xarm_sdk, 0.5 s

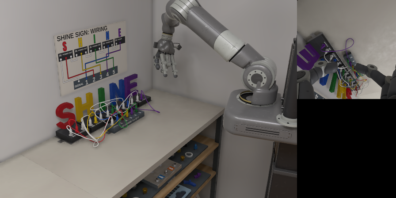R 578 -369 246, 15 14 -98, -68 73 0, 39, tips 0 -32 158, 30 125 157, 0 30 160, -30 125 157. Base. Camera 57 1248 804, 31 -86 -40, -94 -34 -1
arm.set_servo_cartesian([577.6, -369.3, 245.6, -179.8, 12.0, -137.1])
arm.set_gripper_position(217)
arm.move_thumb(0.0, -32.2, 157.7)
arm.move_index(30.3, 124.6, 157.2)
arm.move_middle(0.0, 30.0, 160.0)
arm.move_ring(-30.3, 124.5, 157.1)
base.move(0.0, 0.0, 0.0)

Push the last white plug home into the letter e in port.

finish()
